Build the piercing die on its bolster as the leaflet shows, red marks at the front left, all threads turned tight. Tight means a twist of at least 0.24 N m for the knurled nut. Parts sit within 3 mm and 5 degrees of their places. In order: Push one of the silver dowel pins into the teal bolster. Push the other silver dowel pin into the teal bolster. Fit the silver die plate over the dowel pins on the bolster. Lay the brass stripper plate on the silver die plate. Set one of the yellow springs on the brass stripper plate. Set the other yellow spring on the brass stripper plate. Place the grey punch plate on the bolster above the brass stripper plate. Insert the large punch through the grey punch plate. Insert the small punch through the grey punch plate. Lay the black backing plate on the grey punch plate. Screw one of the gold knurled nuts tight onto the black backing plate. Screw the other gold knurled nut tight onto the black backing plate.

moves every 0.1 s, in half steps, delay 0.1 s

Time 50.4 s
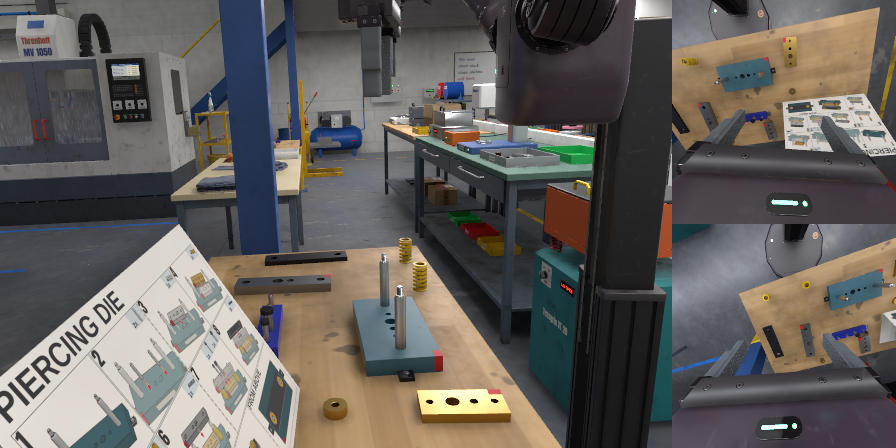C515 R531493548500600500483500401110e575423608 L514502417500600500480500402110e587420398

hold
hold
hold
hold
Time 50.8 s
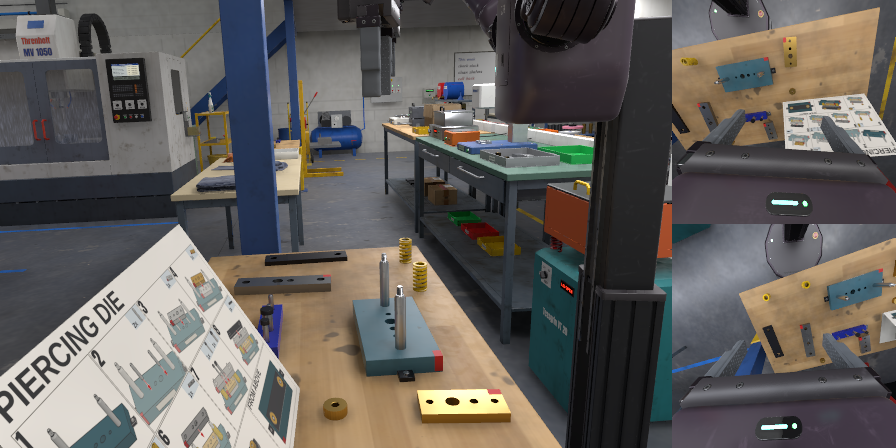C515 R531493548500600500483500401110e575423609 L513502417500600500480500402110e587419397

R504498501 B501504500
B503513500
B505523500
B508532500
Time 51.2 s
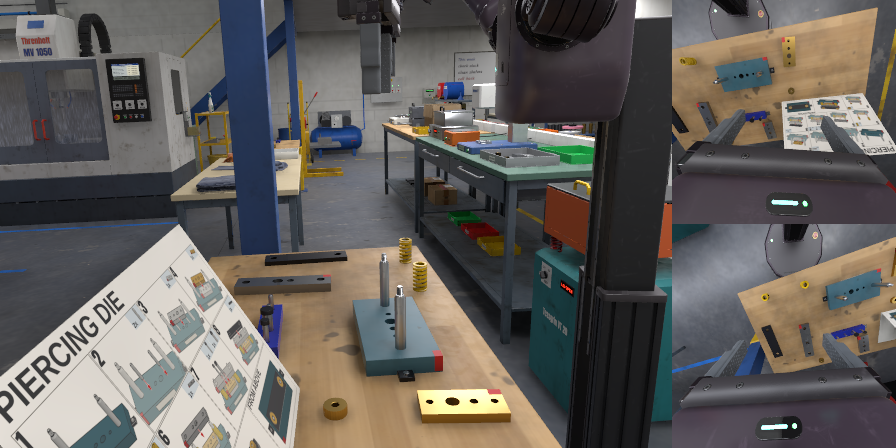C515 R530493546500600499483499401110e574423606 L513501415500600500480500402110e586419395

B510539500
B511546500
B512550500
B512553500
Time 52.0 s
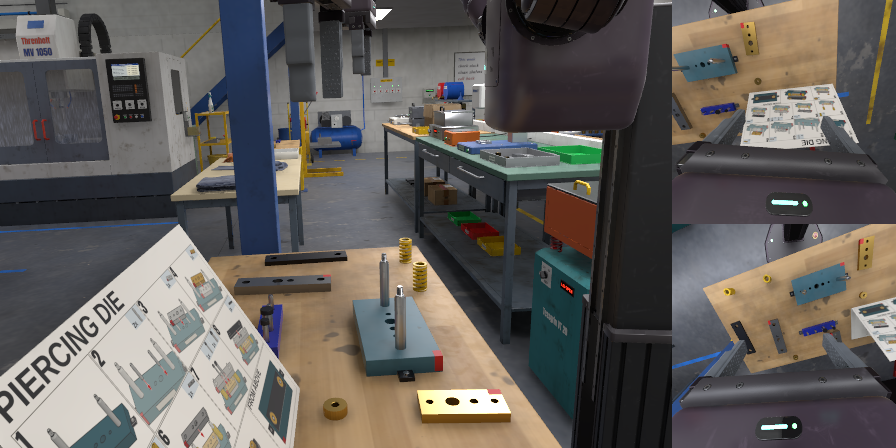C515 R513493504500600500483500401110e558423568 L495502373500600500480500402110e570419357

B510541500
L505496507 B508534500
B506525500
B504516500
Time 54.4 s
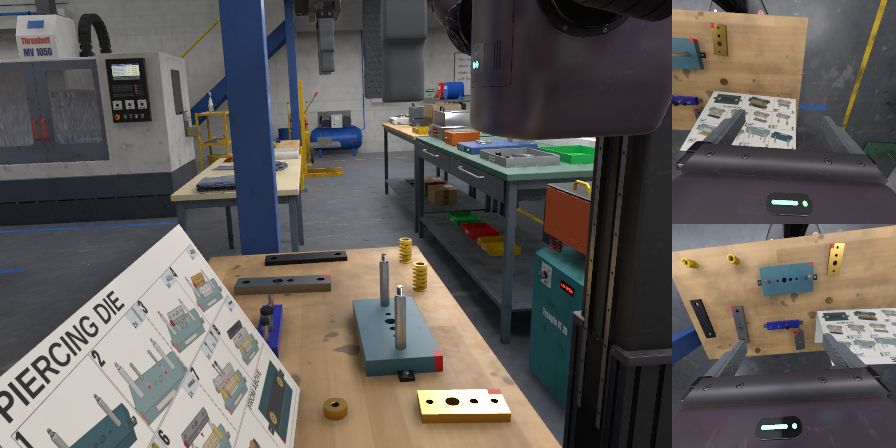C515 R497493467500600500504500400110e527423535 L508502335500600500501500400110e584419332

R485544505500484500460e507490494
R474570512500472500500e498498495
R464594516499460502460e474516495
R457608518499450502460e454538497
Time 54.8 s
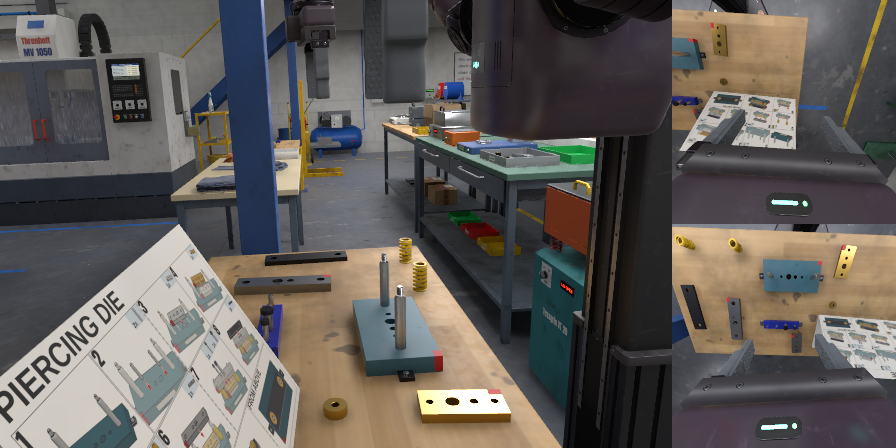C515 R493503467501600500517500401087e527422534 L508502335500600500501500400110e584419332

R457614518498444499460e447548493
R457616518498442499460e449546487
R459616517499440502500e450550485
R462616516499438504500e446572490
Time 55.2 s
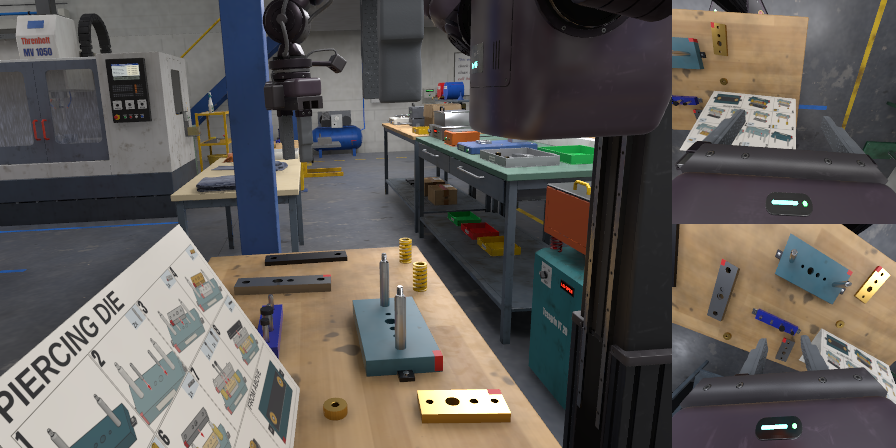C515 R482531471501600500560499420040e517431532 L507502335500600500501500400110e584419332

R463616514499436502500e447590499
R465616514499438502500e453588493
R466620515499440502500e460584487
R467620513499440502500e466590487
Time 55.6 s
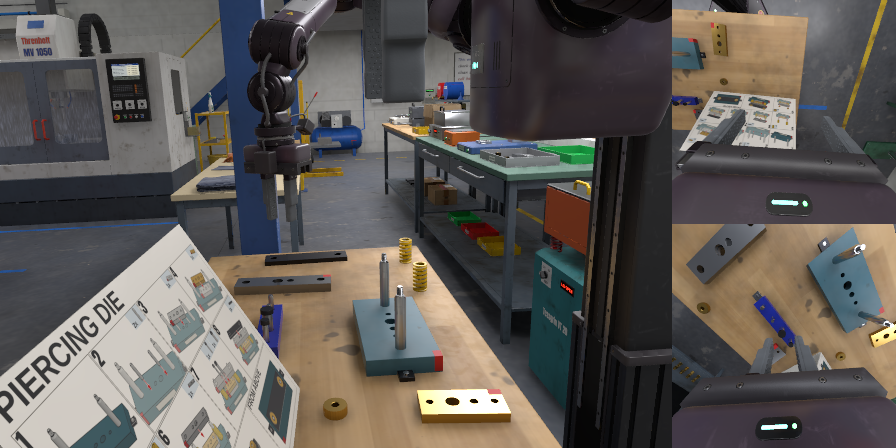C515 R475554474501600500587499451030e506448531 L508502335500600500501500400110e584420332

R472620511499444502500e473594487
R477616509499450502500e479588483
R487596506499462502500e484570481
R494570504499474502500e492558486
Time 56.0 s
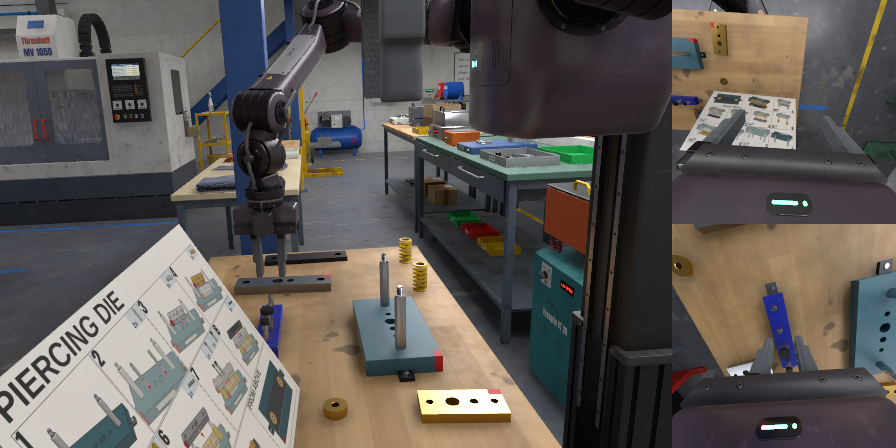C515 R468581476501600500600499492030e499467527 L508502335500600500501500400110e584419331

R499538504499486502500e498538495
R502514501
hold
R502500501
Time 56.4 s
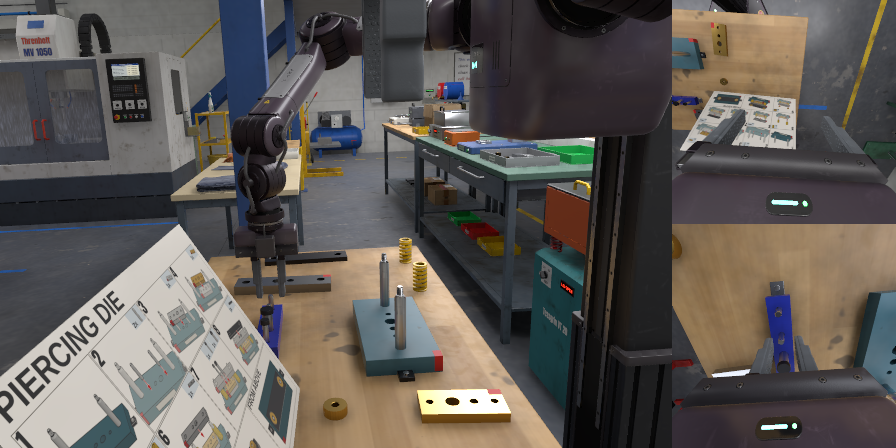C515 R467591477500600500600500505030e499475526 L508502335500600500501500400110e584419332

hold
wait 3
R503498503
R505496504
hold
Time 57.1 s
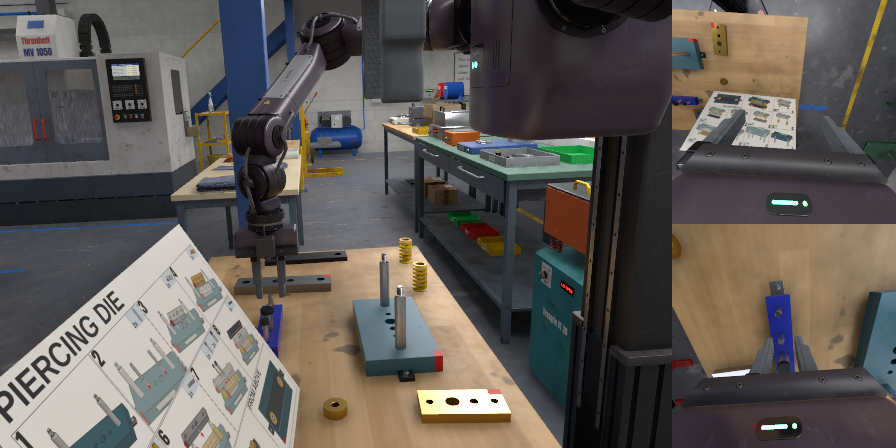C515 R467591476500600500600500504030e499475526 L508502335500600500501500400110e584419332

hold
hold
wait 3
R500506500
R497514497
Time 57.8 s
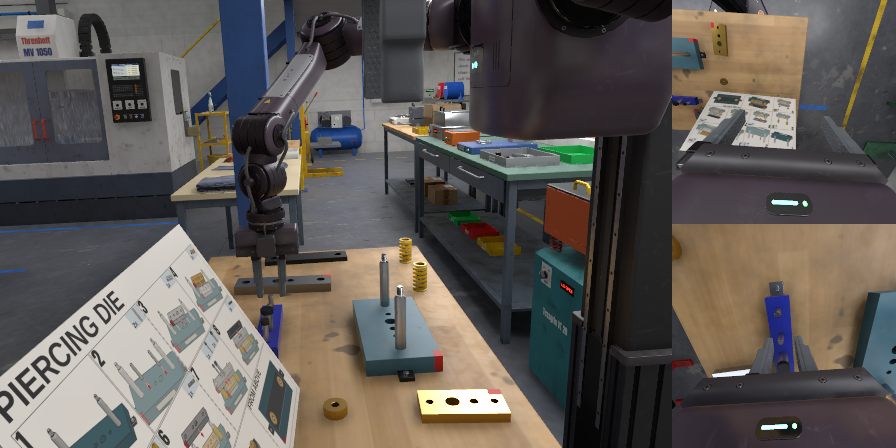C515 R467591477500600500600500504030e499475526 L508502335500600500501500400110e584419332

R496530494
R495540496500500500470
R498530499
R500512500
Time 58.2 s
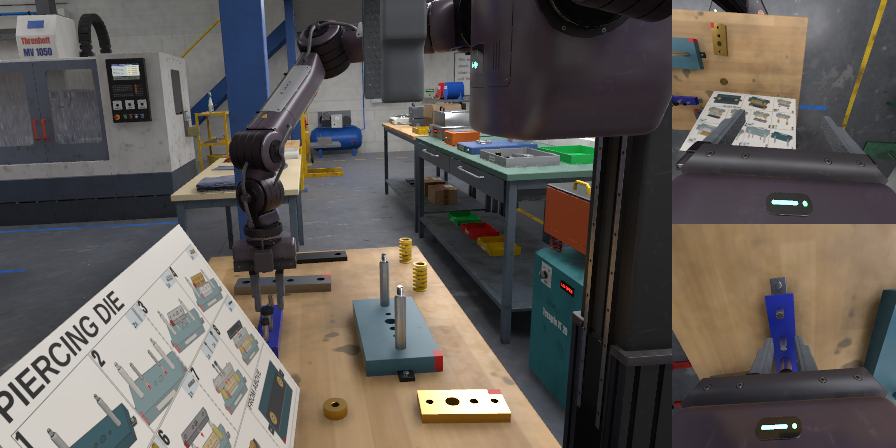C515 R466598475500600500600500504030e498480523 L508502335500600500501500400110e584419332

hold
hold
R503498503
hold
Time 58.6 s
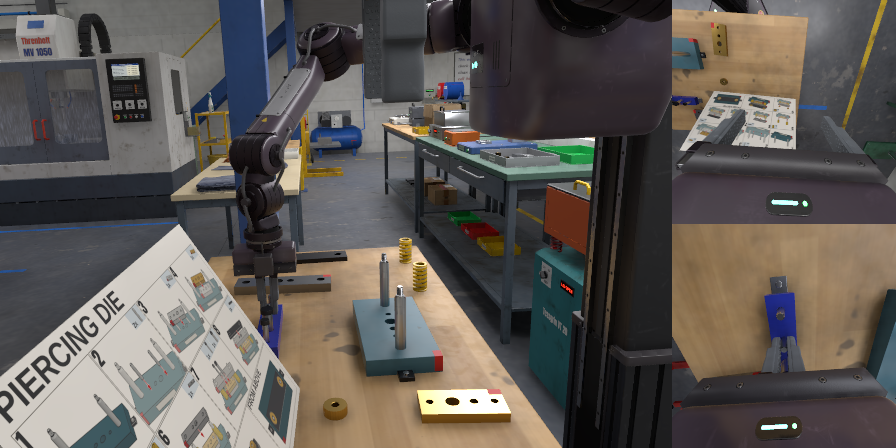C515 R466599475500600500600500504009e498481522 L508502335500600500501500400110e584419332

hold
hold
R501492503
R504482501
R506466500
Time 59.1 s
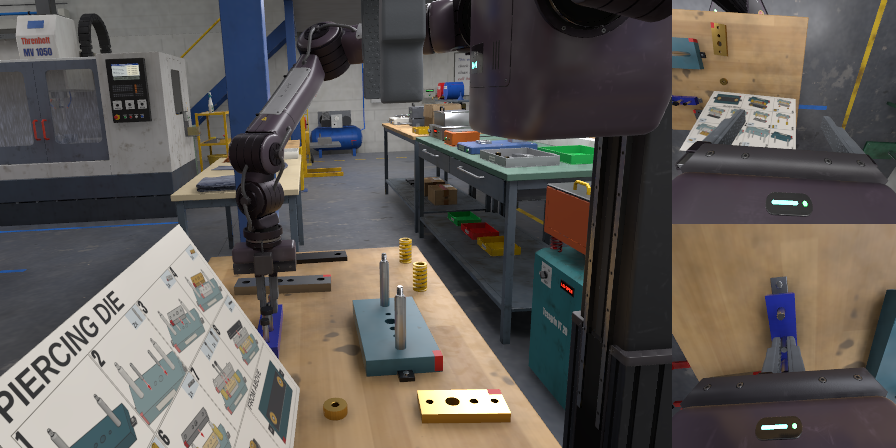C515 R466598475500600500600500504008e498480523 L508502335500600500501500400110e584419332

R514454497
R544458485e504474512
R577470472e500482504
R602484462
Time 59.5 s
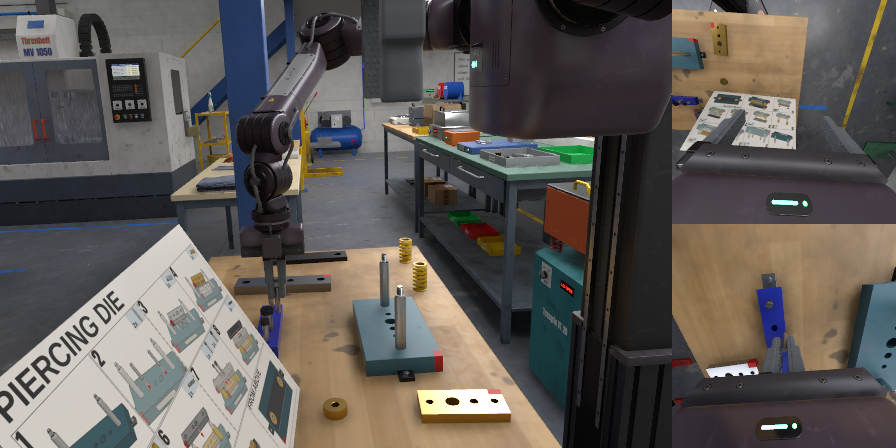C515 R472590473500600500600500504008e498475526 L508502335500600500501500400110e584419332

R618492455
R621494452
R620496454e489516468
R620496454e485520454
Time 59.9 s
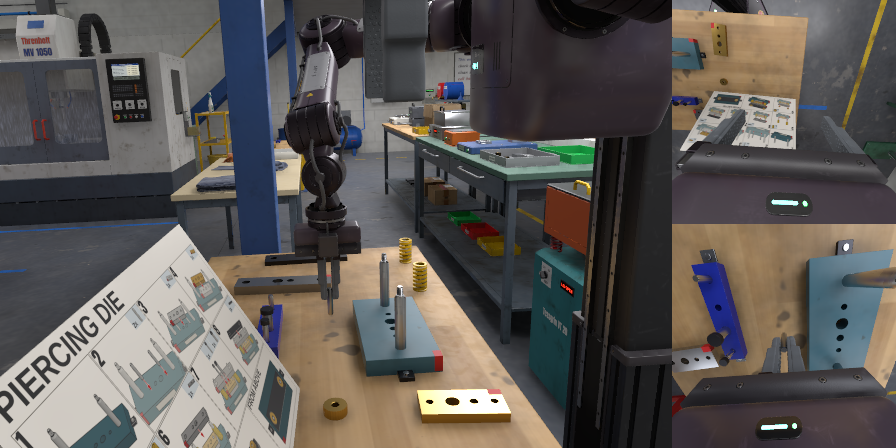C515 R498588462500600500600500504008e498477525 L508502335500600500501500400110e584420332

R615500456e486530448
R593508463e488532446
R566514474
R537514488
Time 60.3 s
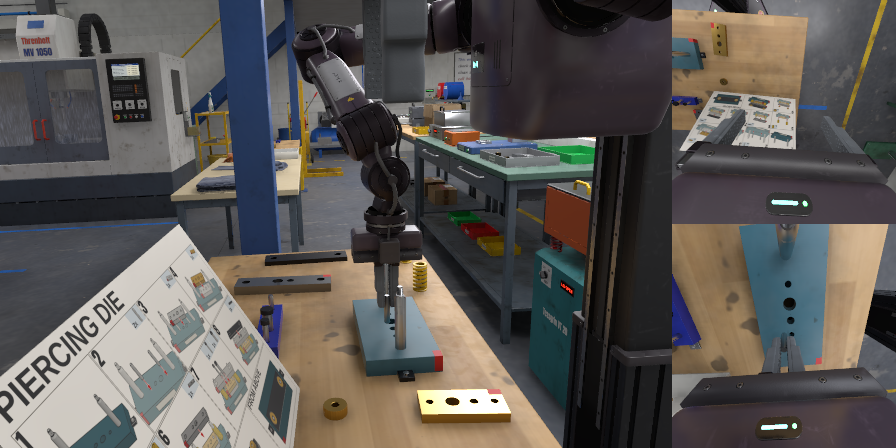C515 R518588454500600500600500504008e495482514 L508502335500600500501500400110e584419332

R513510499
hold
hold
hold
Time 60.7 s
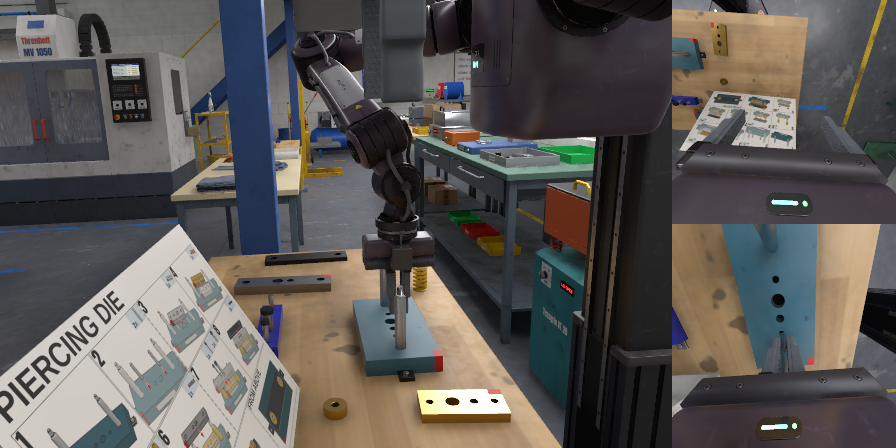C515 R523591452500600500600500504008e495485510 L508502335500600500501500400110e584419332

hold
hold
hold
hold
hold
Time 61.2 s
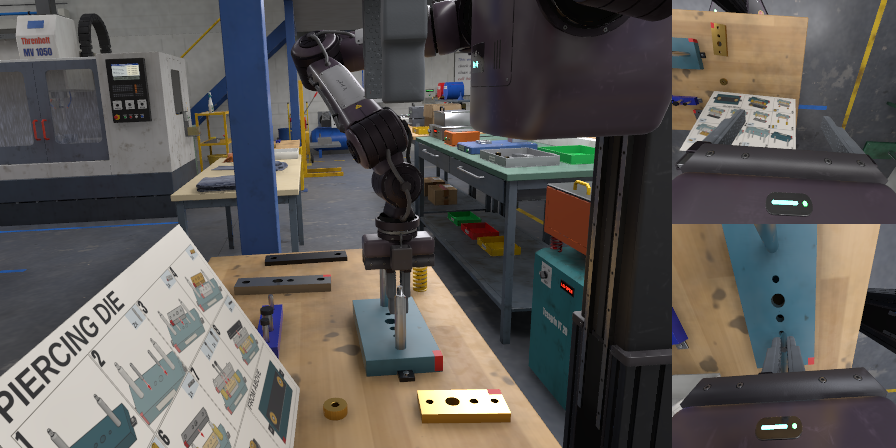C515 R523591452500600500600500504008e495485510 L508502335500600500501500400110e584419332

hold
hold
R498500499
R494500498
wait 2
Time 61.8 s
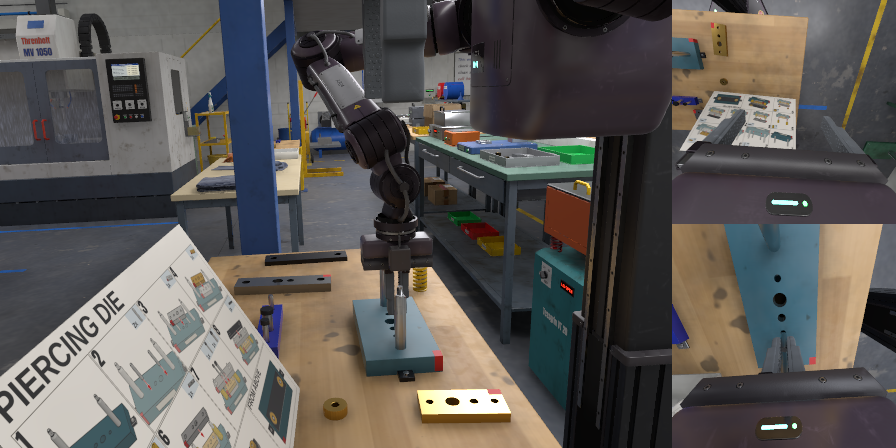C515 R522591451500600500600500504008e495485510 L508502335500600500501500400110e584419332

hold
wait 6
R502502501
R502506501
R501510503
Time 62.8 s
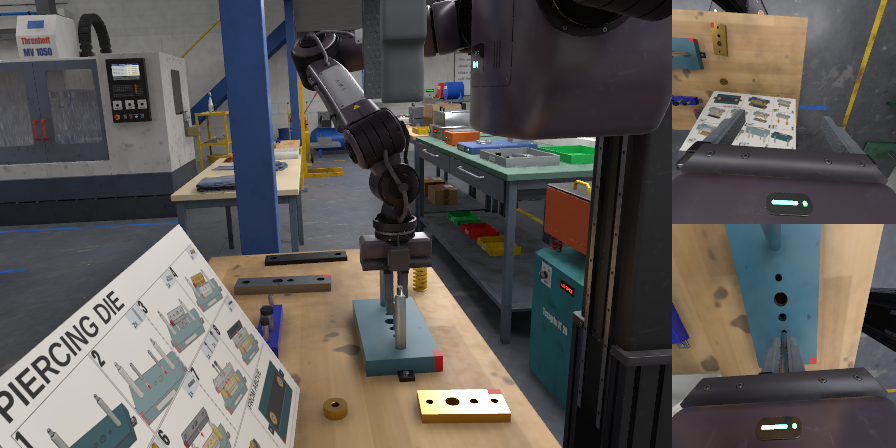C515 R522591451500600500600500504008e495486510 L508502335500600500501500400110e584419332

R501514503
R503516503
R504512501
hold
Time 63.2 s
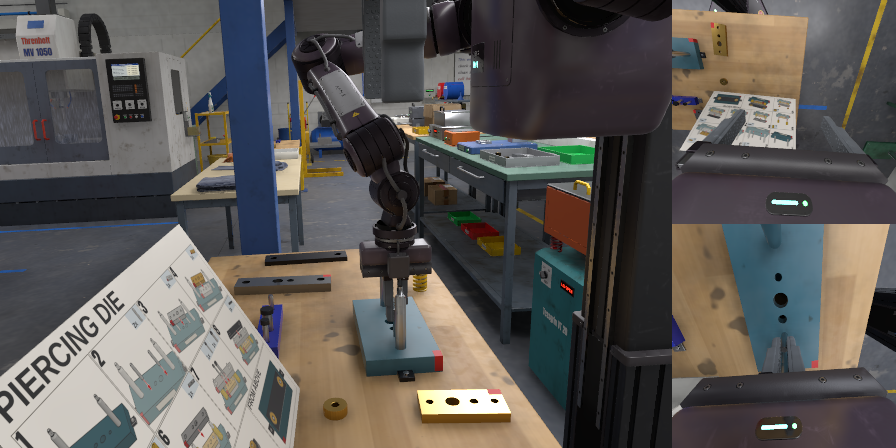C515 R522594451500600500600500504008e495487510 L508502335500600500501500400110e584419332

hold
hold
R501506503
R501510503
hold
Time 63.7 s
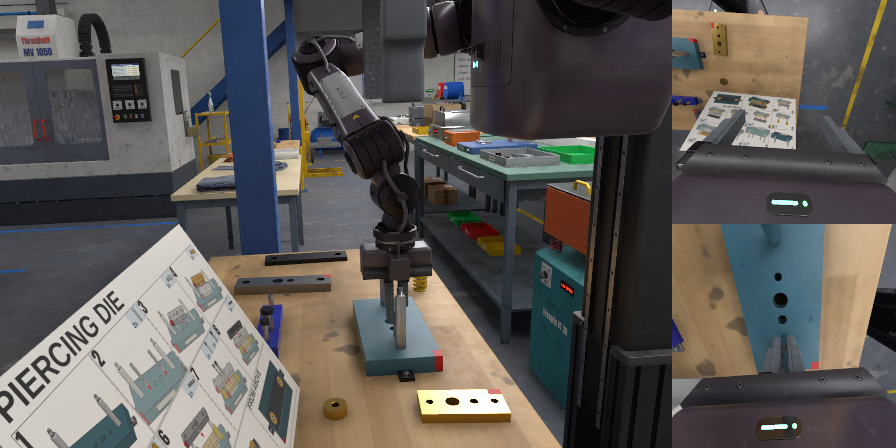C515 R522595451500600500600500504008e495488510 L508502335500600500501500400110e584419332

hold
hold
R501502503500500500512
R501500503
hold
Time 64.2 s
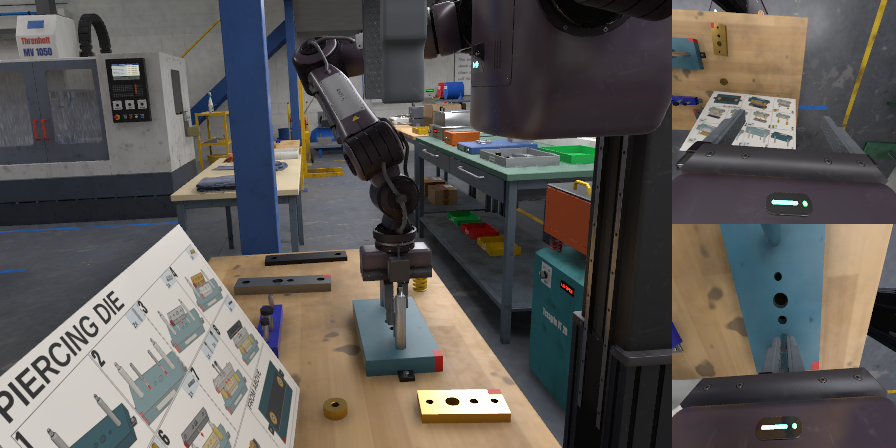C515 R522595451500600500600500504009e495488510 L508502335500600500501500400110e584419332

hold
hold
R504498501
hold
hold
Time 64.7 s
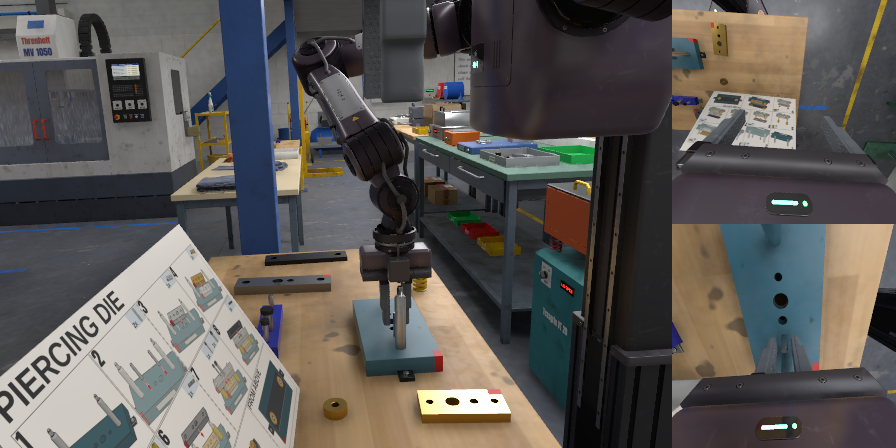C515 R522595451500600500600500504020e495488510 L508502335500600500501500400110e584419332

hold
R501488503
R501476503
R501474503
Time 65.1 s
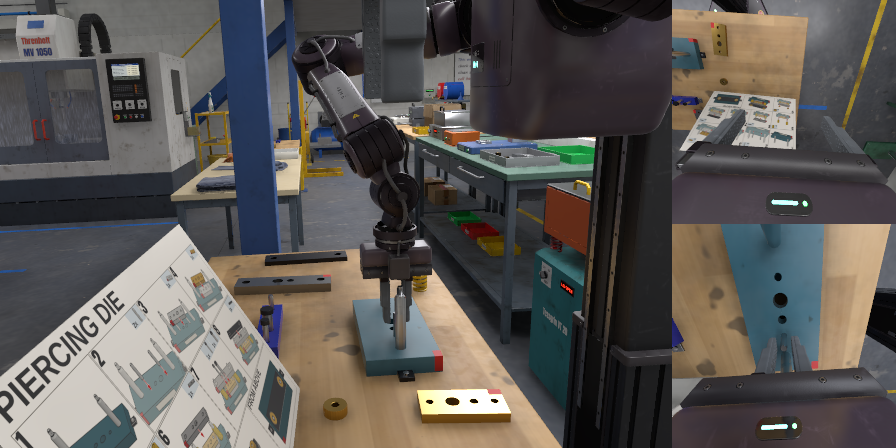C515 R522593451500600500600500504020e495488510 L508502335500600500501500400110e584419332

R502478501500500500480
R502488501
R502496501
hold
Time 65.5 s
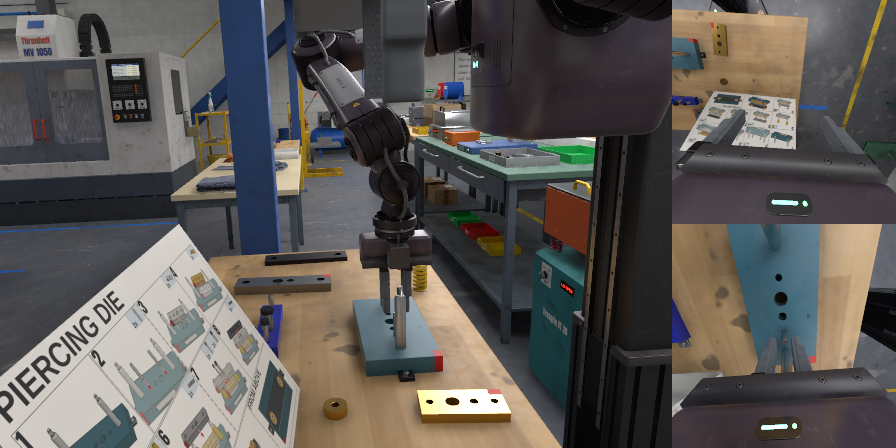C515 R522590451500600500600500504020e495485511 L508502335500600500501500400110e584419332

hold
hold
R504500501
R504506501
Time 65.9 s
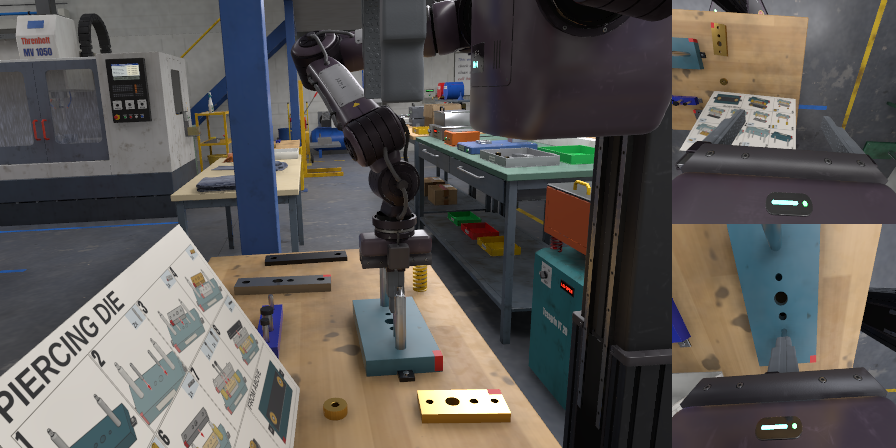C515 R522590451500600500600500504000e495485510 L508502335500600500501500400110e584419332

R502510501
R501512503
R501518503
R501522503
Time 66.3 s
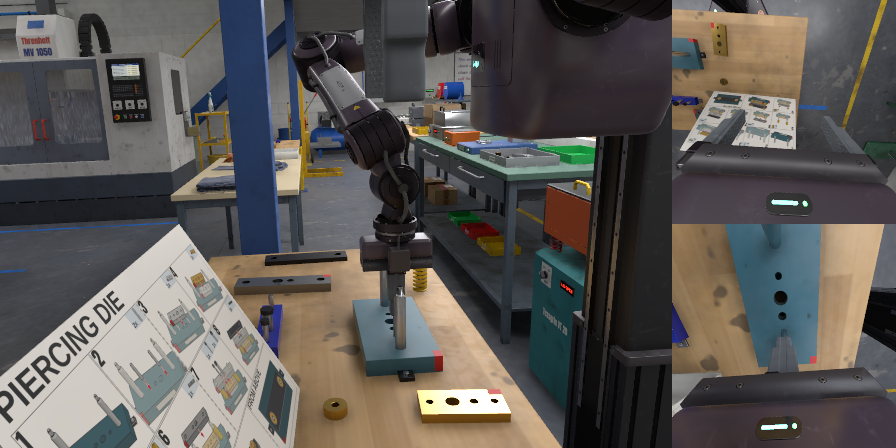C515 R522591451500600500600500504000e495486510 L508502335500600500501500400110e584419332

R502522505e501508492
R502526505
R502530505
R502532505
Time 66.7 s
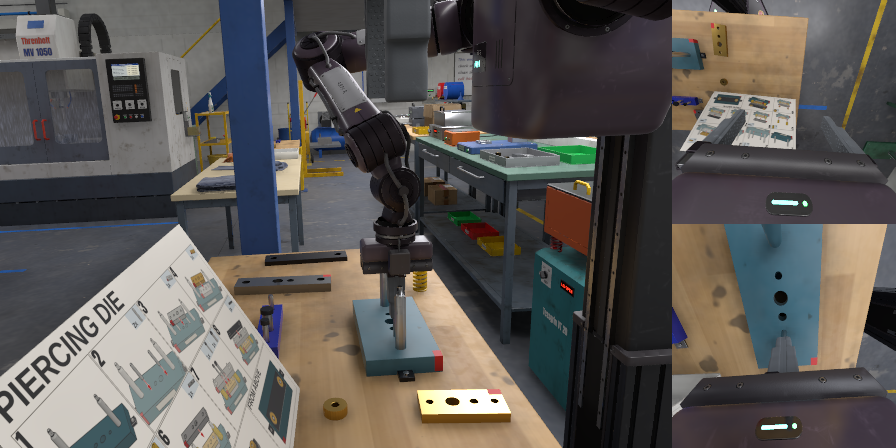C515 R522592451500600500600500504000e495486509 L508502335500600500501500400110e583419332

hold
hold
R502524505
R500516504
R495496509
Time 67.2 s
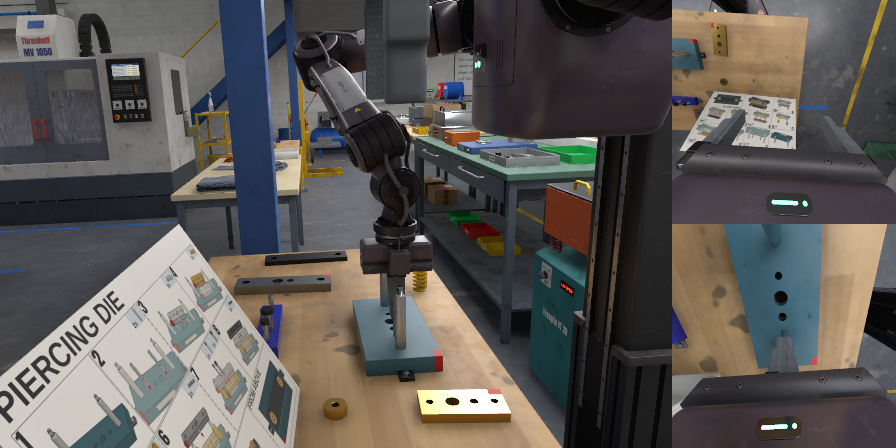C515 R522592451500600500600500504000e495486510 L508502335500600500501500400110e583419331

R481478516500500500530
R450472537
R421482556
R404496566e518462565
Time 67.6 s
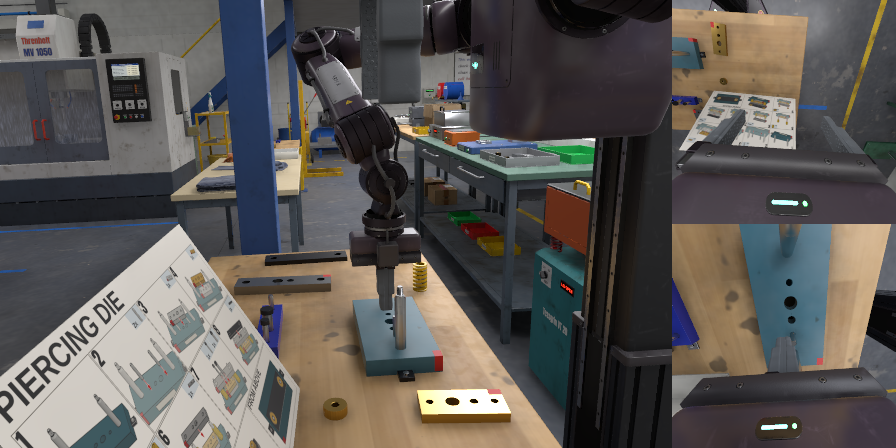C515 R516589455500600500600500504000e496482516 L507502335500600500501500400110e584419332

R395506569e518468554
R392508570e519480546
R393508568e520500542
R393506568e518508532
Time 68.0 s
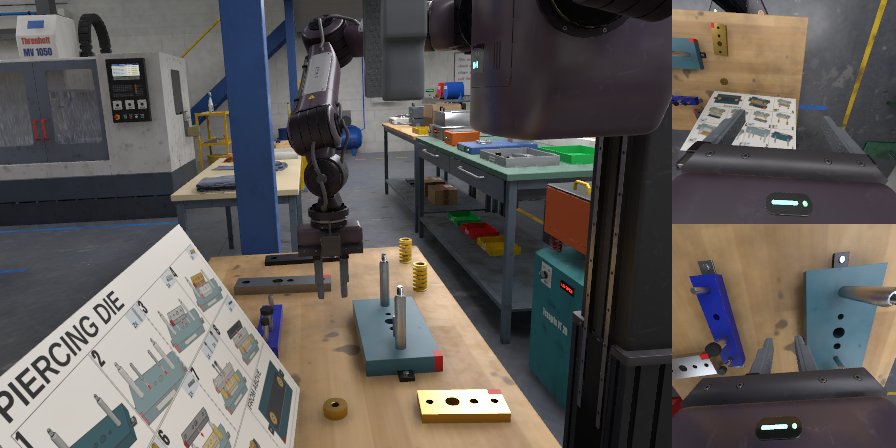C515 R493589470501600500600499504030e500476529 L508502335500600500501500400110e584419332

R399508569
R417506556
R439504543
R465502523
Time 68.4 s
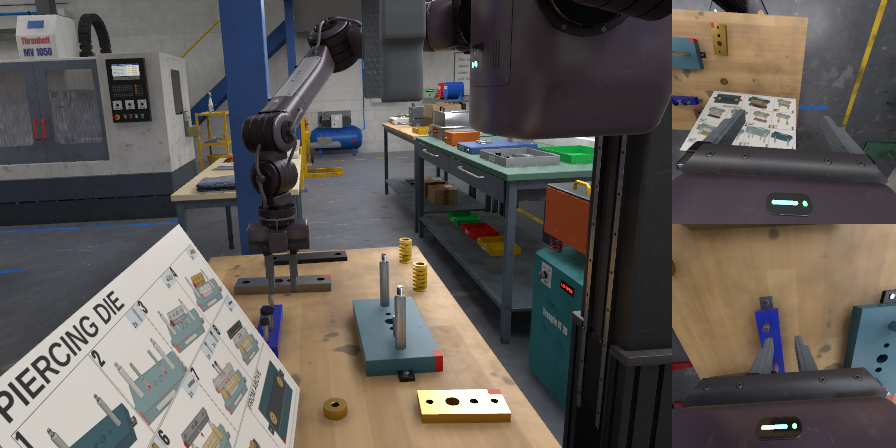C515 R470591484501600500600499504030e502477533 L508502335500600500501500400110e584419332

R488500508
R499500502
hold
hold
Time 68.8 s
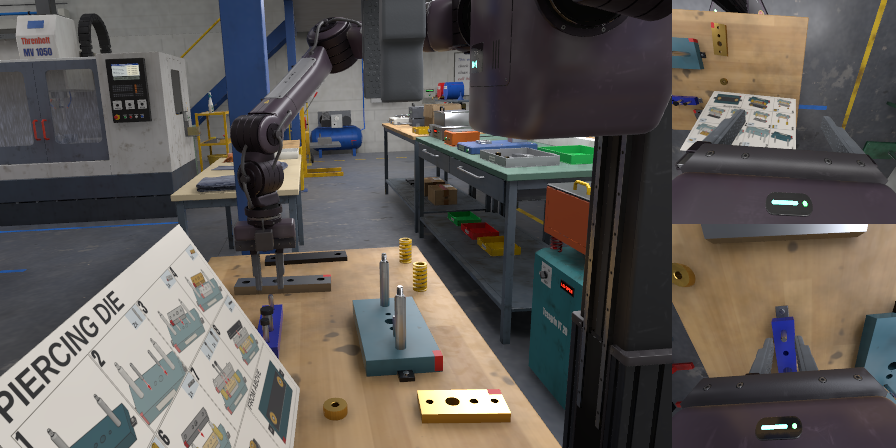C515 R465591487501600500600499504030e502477533 L508502335500600500501500400110e584419332

hold
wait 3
R502504501
R503514499
R503528499499500502500
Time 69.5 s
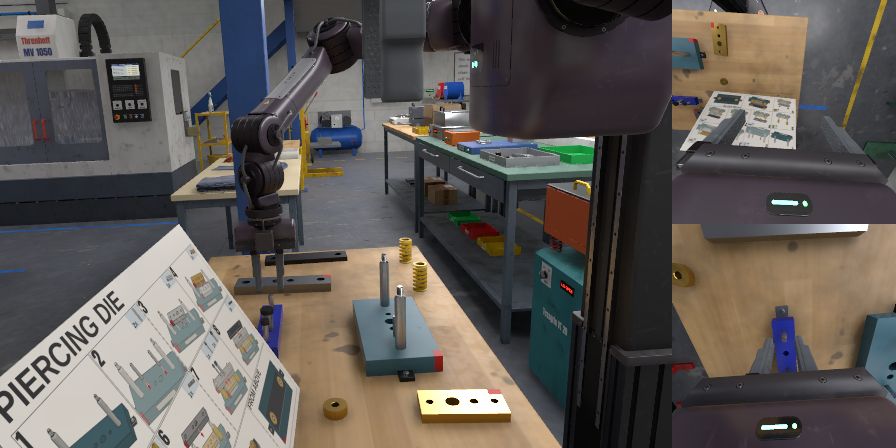C515 R465592487500600500600500504030e502477533 L508502335500600500501500400110e584419332

R500536500499500502470
R502528501
R502512501
hold
